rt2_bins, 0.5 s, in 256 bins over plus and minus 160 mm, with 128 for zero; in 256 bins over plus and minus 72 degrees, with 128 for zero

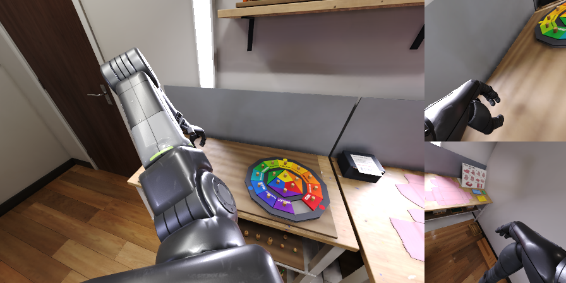R 312 -385 552, 0 0 -100, 100 0 0, 96, tips 15 -12 123, 21 106 124, 4 106 125, -13 107 122, -28 104 102. L 59 748 81, 1 0 -100, -85 -53 0, 26, tips 15 -26 124, 24 -67 126, 6 -68 126, -10 -40 66, -21 -39 60. Base. Head 79 36. Camera 31 87 582, 12 80 -59, 98 -19 -5

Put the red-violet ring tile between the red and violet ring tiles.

0 128 128 128 128 128 128 0 128 128 128 128 128 128 128 128 128 128 128 128 128 128 128 47 171 124 128 128 154 186 128 128 128 128 128 128 128 128 128 128 128 128 128 128 128 128 128 128 128 128
